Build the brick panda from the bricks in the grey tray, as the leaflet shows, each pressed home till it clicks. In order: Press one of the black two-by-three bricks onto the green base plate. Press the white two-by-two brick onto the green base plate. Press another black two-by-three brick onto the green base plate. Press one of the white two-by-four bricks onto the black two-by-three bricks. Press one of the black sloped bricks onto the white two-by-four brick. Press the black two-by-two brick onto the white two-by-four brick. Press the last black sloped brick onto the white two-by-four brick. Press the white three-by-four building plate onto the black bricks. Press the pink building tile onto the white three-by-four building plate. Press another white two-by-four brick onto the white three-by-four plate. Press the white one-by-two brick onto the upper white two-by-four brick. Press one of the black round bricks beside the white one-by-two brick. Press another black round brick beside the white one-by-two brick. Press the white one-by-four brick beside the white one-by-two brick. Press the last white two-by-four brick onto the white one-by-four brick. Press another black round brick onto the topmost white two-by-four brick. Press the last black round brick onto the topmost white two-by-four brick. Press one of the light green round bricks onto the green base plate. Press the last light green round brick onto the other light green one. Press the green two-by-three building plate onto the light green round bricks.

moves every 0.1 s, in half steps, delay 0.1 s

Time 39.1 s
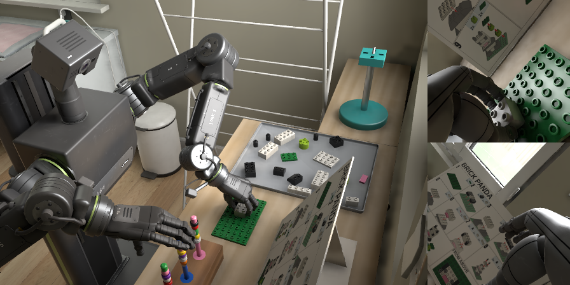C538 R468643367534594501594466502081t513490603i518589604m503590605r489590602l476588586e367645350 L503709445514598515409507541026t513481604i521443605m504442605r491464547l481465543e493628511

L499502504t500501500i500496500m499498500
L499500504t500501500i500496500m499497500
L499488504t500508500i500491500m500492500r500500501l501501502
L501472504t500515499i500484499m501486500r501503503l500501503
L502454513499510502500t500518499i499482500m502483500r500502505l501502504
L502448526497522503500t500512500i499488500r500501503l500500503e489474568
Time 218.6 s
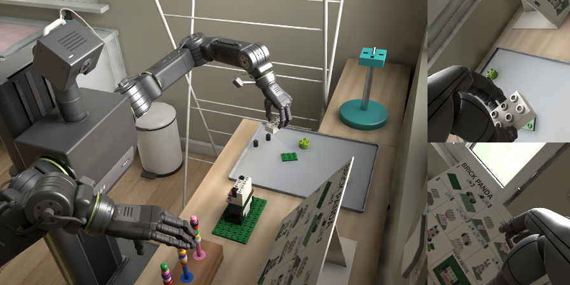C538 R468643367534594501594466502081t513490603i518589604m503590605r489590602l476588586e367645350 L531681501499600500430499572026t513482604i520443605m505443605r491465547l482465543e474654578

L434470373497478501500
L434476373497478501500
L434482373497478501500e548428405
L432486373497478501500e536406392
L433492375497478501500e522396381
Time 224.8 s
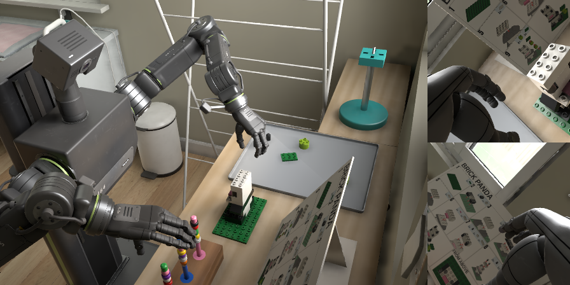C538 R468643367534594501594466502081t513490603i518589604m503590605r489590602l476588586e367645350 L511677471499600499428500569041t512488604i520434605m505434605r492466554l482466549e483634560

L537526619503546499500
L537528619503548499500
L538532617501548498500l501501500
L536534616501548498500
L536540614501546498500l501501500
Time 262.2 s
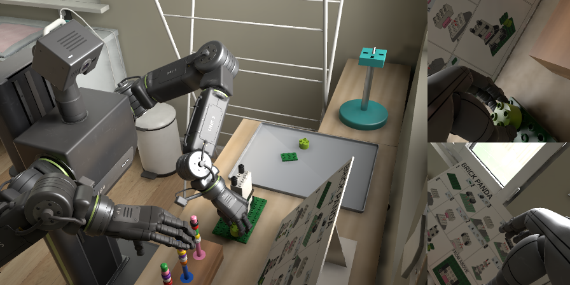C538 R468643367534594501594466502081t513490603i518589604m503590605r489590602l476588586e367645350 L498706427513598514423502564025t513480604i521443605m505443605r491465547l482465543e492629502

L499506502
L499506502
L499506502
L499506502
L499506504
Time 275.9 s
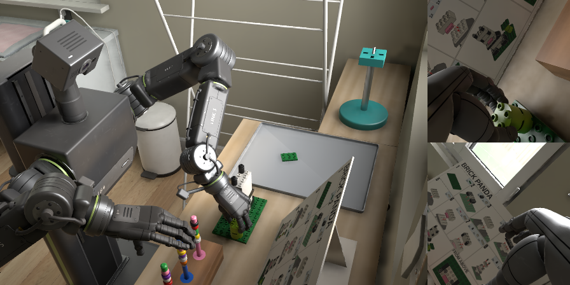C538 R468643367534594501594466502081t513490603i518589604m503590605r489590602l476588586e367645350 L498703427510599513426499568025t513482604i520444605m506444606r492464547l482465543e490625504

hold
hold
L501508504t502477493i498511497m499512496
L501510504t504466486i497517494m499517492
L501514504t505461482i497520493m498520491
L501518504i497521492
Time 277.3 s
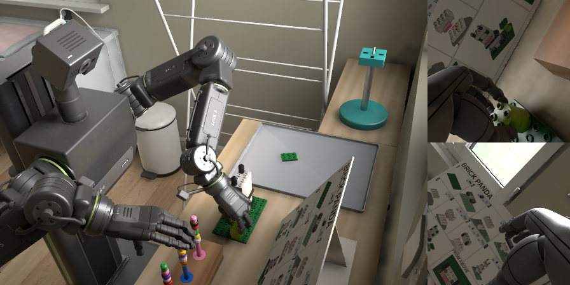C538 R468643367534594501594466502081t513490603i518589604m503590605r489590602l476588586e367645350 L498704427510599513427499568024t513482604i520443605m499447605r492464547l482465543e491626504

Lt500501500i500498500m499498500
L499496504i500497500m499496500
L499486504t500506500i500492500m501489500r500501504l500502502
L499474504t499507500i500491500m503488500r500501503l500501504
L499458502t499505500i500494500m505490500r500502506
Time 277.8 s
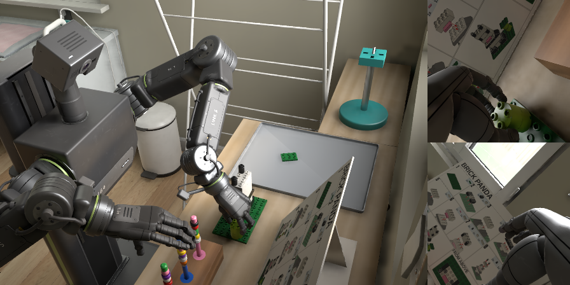C538 R468643367534594501594466502081t513490603i518589604m503590605r489590602l476588586e367645350 L499703427510599513426499568035t513486604i520437605m499440605r492465549l482466544e491626504

L499448502r500501504l500500502
L497458501m503498500r500501504l500500501
Lt500499500m502499500l500500501
Lm502500500r500500502
Ll500500501
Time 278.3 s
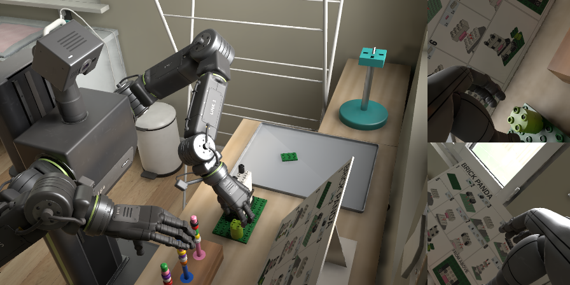C538 R468643367534594501594466502081t513490603i518589604m503590605r489590602l476588586e367645350 L498696427510599513426499568044t513489604i520433605m504433605r492466555l482467547e489623507

Ll500500501
Ll501501502
Lt500503501i499497501m500504499
Lt500509501i497489501m499515491
Lt500516500i495483500m499526476l500500501
Lt500518498i495483498m500526464
Lt500514498i495489497m501514469
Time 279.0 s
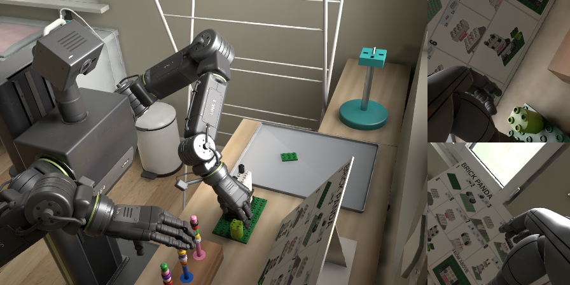C538 R468643367534594501594466502081t513490603i518589604m503590605r489590602l476588586e367645350 L498696427510599513426499568051t513500605i517419606m504454589r492466556l482467550e489623507

Lm501505481
hold
Lm500501497
L499496502t500498501i500503501
L501482503t500492501i500508496
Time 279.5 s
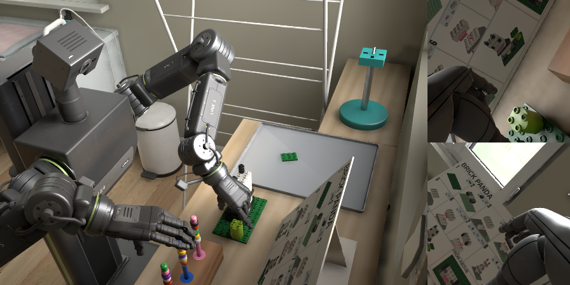C538 R468643367534594501594466502081t513490603i518589604m503590605r489590602l476588586e367645350 L498696427510599513426499568059t512510603i513414605m505463563r492466556l482467550e489623507

L501460504500502500500t500490498i500511491
L505428510500508500500t500488494i500510488e486472533
L510402520497516501500i500509489e485468554
L518384534497522503500i500503494
L528380552496526505500i500504497
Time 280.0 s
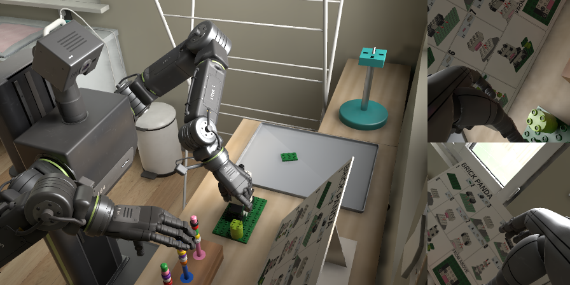C538 R468643367534594501594466502081t513490603i518589604m503590605r489590602l476588586e367645350 L500683428511599512430499572031t517491604i513431593m505463563r492466556l482467550e487619512

L541390571496526505500t499505491i500502499
L549406589496526505500t499500488
L559430603497526503500t500493491e498530616
L565450612497526503500t500494500i501507499m500500499r500500499l500500499e497542613
L569474619497526503500t500501500i500501500r499500500l501500500e496554609
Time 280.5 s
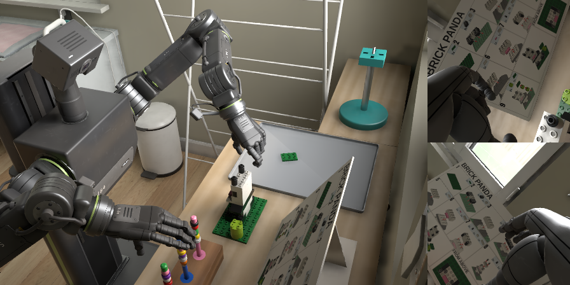C538 R468643367534594501594466502081t513490603i518589604m503590605r489590602l476588586e367645350 L508664443509599507444499583031t513492594i513433591m505463563r492466556l482467550e487620535

L570492622498526506500t500498498i500499500r499500500e497564601
L572512622498526506500t500493496i501505498m500500499r500500499l500500499e494568591
L570528620498528506500t500502498i500498500m500500501r501500500l500500501e491570580
L568544615499528504500t500500498m500500501e491570569
L565556612499526504500l500500501e490566558
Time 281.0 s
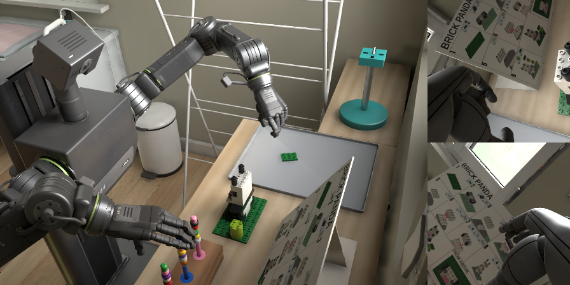C538 R468643367534594501594466502081t513490603i518589604m503590605r489590602l476588586e367645350 L524664470506600503463500593025t513488592i514437591m505463562r492466555l482467550e485633556

L561568606499526504500t500499499e493560544
L558580601501526504500e491556537
L551592590501526504500e495552526
L546602580501526504500e501548515
L539612564499526504500e506546506
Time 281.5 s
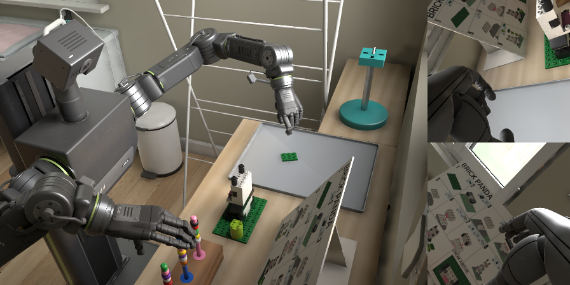C538 R468643367534594501594466502081t513490603i518589604m503590605r489590602l476588586e367645350 L536678490503600501480500598027t513488591i513434591m505463563r492466555l482467550e483646567

L531616551499526504500e511542498
L520610534499520502500
L510596520501514503500
L503572510502508501500
L499548504
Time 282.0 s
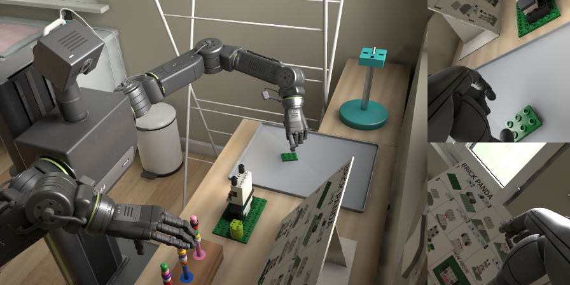C538 R468643367534594501594466502081t513490603i518589604m503590605r489590602l476588586e367645350 L543703500500600500497500600027t513488591i513434591m505463563r492466555l482467550e485655567

L497526501
hold
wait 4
L498498499
L499498497
hold
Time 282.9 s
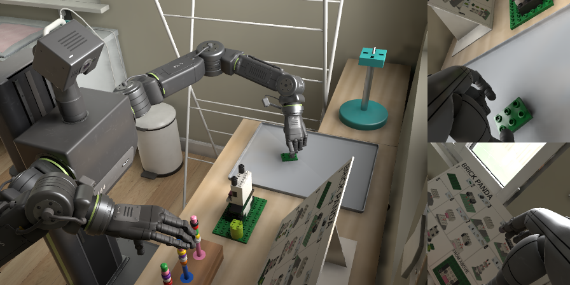C538 R468643367534594501594466502081t513490603i518589604m503590605r489590602l476588586e367645350 L543708500500600500498500600027t513488591i513434591m505463563r492466555l482467550e485657567

hold
hold
L497514501
L497528501
L499536502
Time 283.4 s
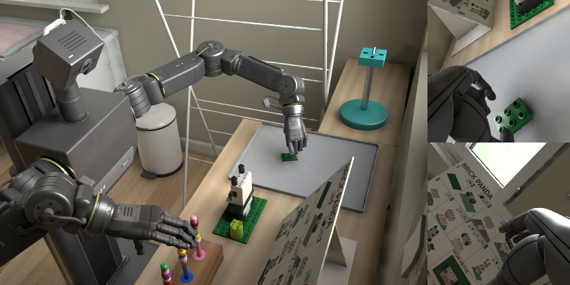C538 R468643367534594501594466502081t513490603i518589604m503590605r489590602l476588586e367645350 L543708500500600500498500600027t513488591i513434591m505463563r492466555l482467550e485657567

L499534502
L498522499
hold
L497502501
hold
hold
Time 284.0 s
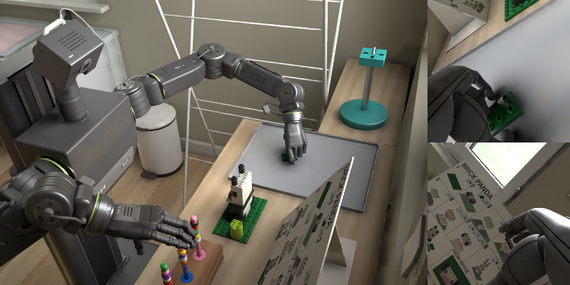C538 R468643367534594501594466502081t513490603i518589604m503590605r489590602l476588586e367645350 L543714500500600500498500600027t513488591i513434591m505463563r492466555l482467550e486660566

Lt501495500i501505501
hold
hold
Li500505500
Li500505500
Lt500501500
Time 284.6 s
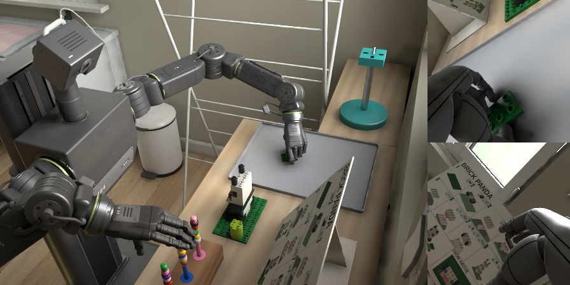C538 R468643367534594501594466502081t513490603i518589604m503590605r489590602l476588586e367645350 L543714500500600500498500600020t514483591i514438591m505463563r492466555l482467550e486660566

Lt499504500i500505500
Li500505500
Li501505500
Li501505500
hold
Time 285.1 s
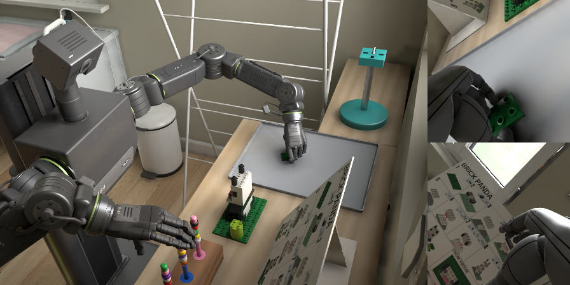C538 R468643367534594501594466502081t513490603i518589604m503590605r489590602l476588586e367645350 L543714500500600500498500600021t513486591i514443591m505463563r492466555l482467550e486660566

Lt500499500i499500500
Lt500495499i500503499m500500499r500500499l500500499
Lt501490498i501506497m500500497r500500497l501500498
Lt501489498i502509496
Lt501491498i502510496m500500497l501500498
L498496499m500500497r500500498l501500498
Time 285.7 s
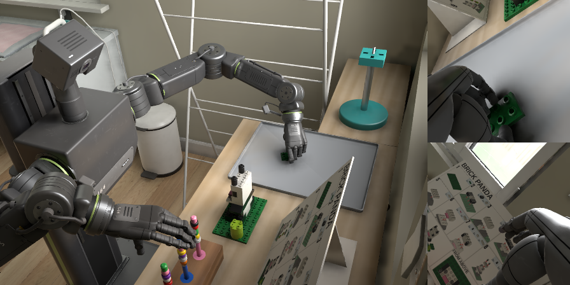C538 R468643367534594501594466502081t513490603i518589604m503590605r489590602l476588586e367645350 L543714500500600500498500600017t513483591i515443591m505463560r492466553l482467549e486660566

L498490499r500500498
L498482499t500493497m500500497r499500498l500500498
L500474500
L499464502m500500497r500500498l500500498
L499452502e498480499
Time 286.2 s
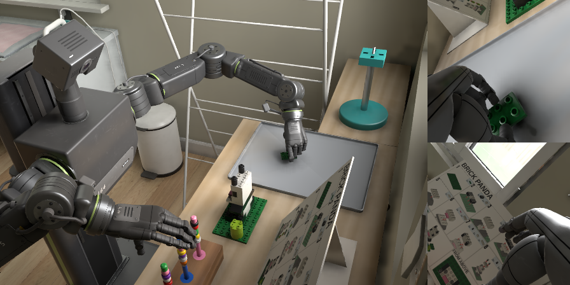C538 R468643367534594501594466502081t513490603i518589604m503590605r489590602l476588586e367645350 L543713500500600500498500600017t514482592i515443592m505463557r492466551l483467546e486659567

L497452501
Lm500499498r500499498l500499499
hold
L498496499
hold
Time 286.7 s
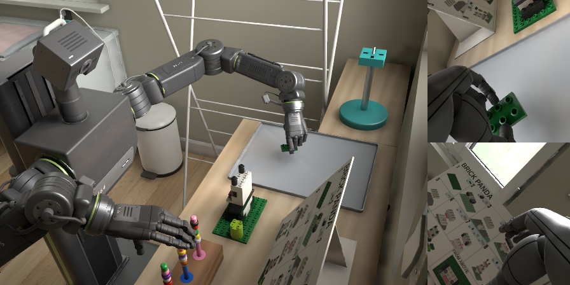C538 R468643367534594501594466502081t513490603i518589604m503590605r489590602l476588586e367645350 L543705500500600500498500600017t514482592i515443592m505463554r492466548l482467544e485656567

Lr499499499l500499499
L499492497
L501480490
L509464467500492500500
L517450438502482501500
L524442407502470501500
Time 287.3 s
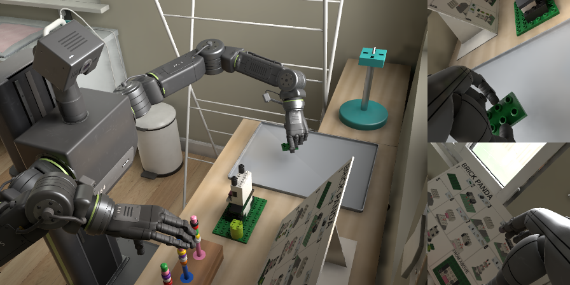C538 R468643367534594501594466502081t513490603i518589604m503590605r489590602l476588586e367645350 L543702498500600500497500600017t514482592i515443592m505462553r491465547l482465543e486655565

L525440386504464501500e536454426
L521442374504460501500e537448413
L516444368504460501500e530444407
L504448366502458501500e525444403
L492450364502458501500
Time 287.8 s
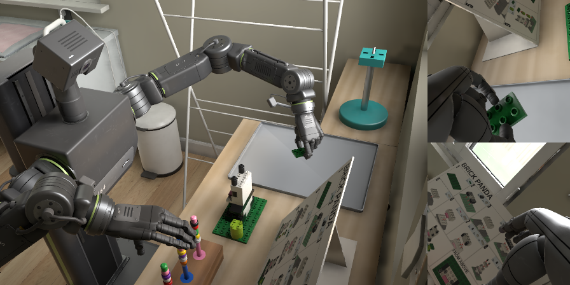C538 R468643367534594501594466502081t513490603i518589604m503590605r489590602l476588586e367645350 L548690475497600503472496596017t514482592i515443592m505462553r491465547l482465543e493646550

L473454366502458501500
L454458372501460503500
L433464381501460503500e490436414
L412472393501460503500e478428423
L394482408501458503500e469426430
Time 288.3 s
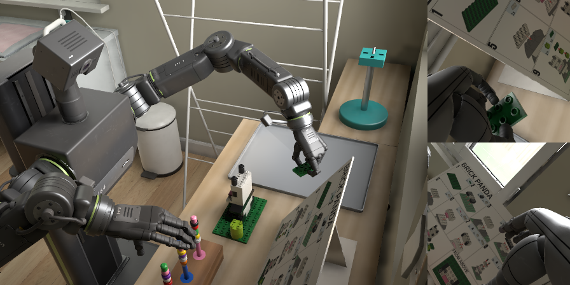C538 R468643367534594501594466502081t513490603i518589604m503590605r489590602l476588586e367645350 L542681447494600504445494583017t514482592i515443592m505462553r491465547l482465543e495634530

L380492424501458503500e463428436
L373506439501458504500e459434441
L368520452501458504500e455438440
L373538462500460506500e457448436
L381558471500460506500e462464432
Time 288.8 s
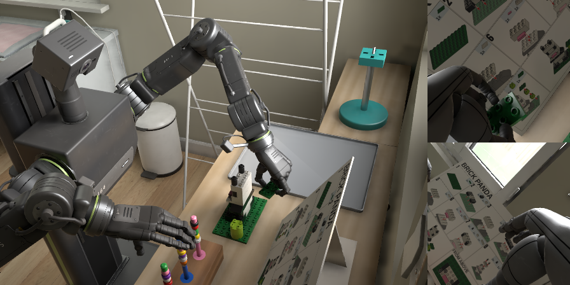C538 R468643367534594501594466502081t513490603i518589604m503590605r489590602l476588586e367645350 L518680430491600503423491563017t514482592i515443592m505462553r491465547l482465543e487618516

L403574481500464506500e488496438
L432584489501470504500t498493496r500499500e515530452
L461576495499480502500e532548469
L484560499499490502500e532548481
L494540500e526538492
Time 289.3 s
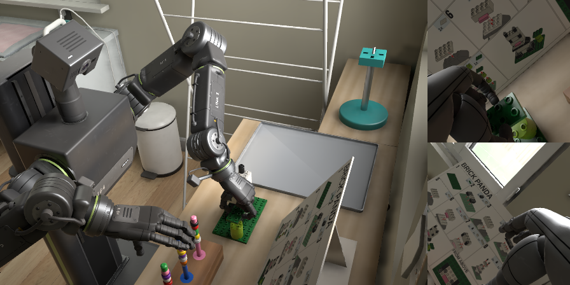C538 R468643367534594501594466502081t513490603i518589604m503590605r489590602l476588586e367645350 L499695426488599501410489542017t513482591i515443592m505462553r491464547l482465543e485617505

L497524501e520532498
L499514502e515522501
Le508514501
hold
hold
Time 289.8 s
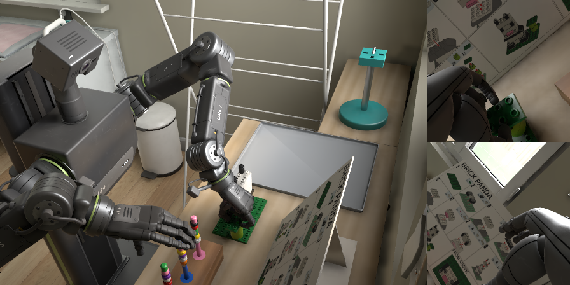C538 R468643367534594501594466502081t513490603i518589604m503590605r489590602l476588586e367645350 L498701425487599501410488541017t513482591i515443592m505462553r491464547l482465543e489623504

hold
hold
hold
L499498504
L501498504
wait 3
L499500504496494501500
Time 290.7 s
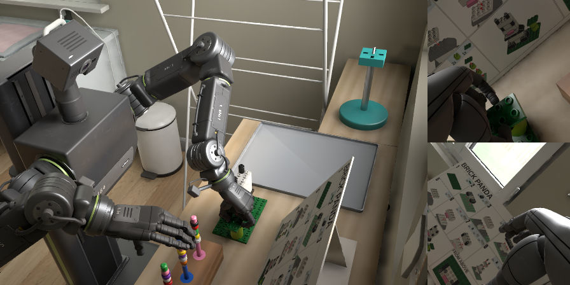C538 R468643367534594501594466502081t513490603i518589604m503590605r489590602l476588586e367645350 L498701426487599501410488541017t513482591i515443592m505462553r491464547l482465543e489624505

L499502504492488499500
L499504504
L499506502496494501500t501493496
L497506501
L499506502
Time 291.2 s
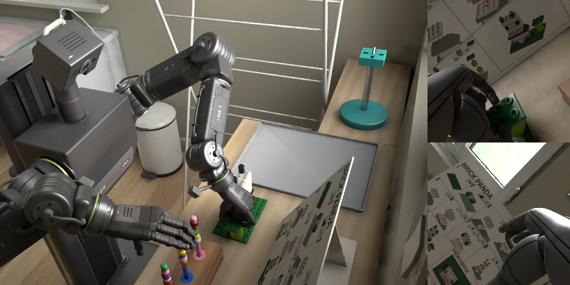C538 R468643367534594501594466502081t513490603i518589604m503590605r489590602l476588586e367645350 L498702426487599497408489537017t513482591i515443592m505462553r491464547l482465543e489624505

L499506502
L499508502
hold
hold
hold
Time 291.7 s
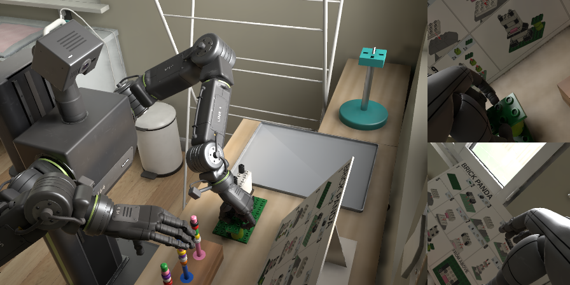C538 R467643367534594501594466502081t513490603i518589604m503590605r489590602l476588586e367645350 L498703425487599496408489537017t514482591i515443592m505462553r491464547l482465543e490625505

L499502502t500496498i501505498
L499500502t500499500i500501500
Lt500501500i500499500
Lt500502500i500498500
Lt500503500i500498500
L501498503t500504500i500497500
L510484501501500496500t498507500i499492500m500501503r500500501l500500501
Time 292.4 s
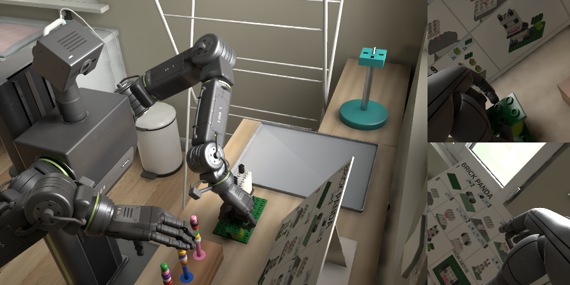C538 R468643367534594501594466502081t513490603i518589604m503590605r489590602l476588586e367645350 L498703425487599497408489537020t514484591i515441592m505462553r491464547l482465543e490625505

L521472501503500492500t499504500i498493500m500501506r500502505l500501504
L530478500501500490500t500501500m500501507r500501504
L532496499501500490500m500500505l500501502
L523514500m500500504r500500502l500500501
L513522500501500496500l500500501
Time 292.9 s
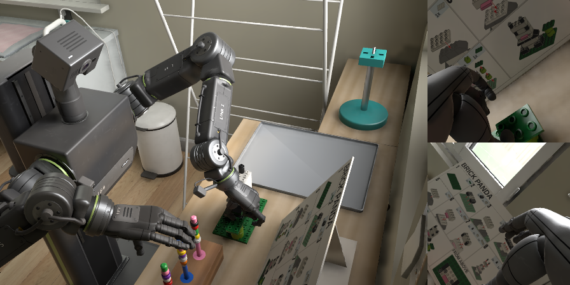C538 R468643367534594501594466502081t513490603i518589604m503590605r489590602l476588586e367645350 L503700425492600498407493537027t513488591i513433592m505464560r491465551l481466547e489624505

L504524501
L499524504r500500502l501500501
Lt499500500l501500501
L499518504r500500502l500500501
Ll500500501
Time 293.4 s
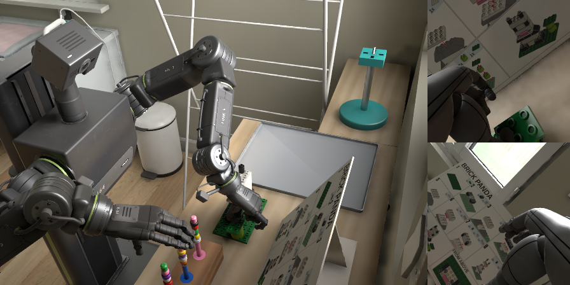C538 R467643367534594501594466502081t513490603i518589604m503590605r489590602l476588586e367645350 L504703425493600498407494537026t514487590i513433592m505464562r492466554l482467548e490626503

Ll500500501
Lt499502501
L499514504
L501502504r500501501
L501488504
L499472504
L499450502499500497500t498502500
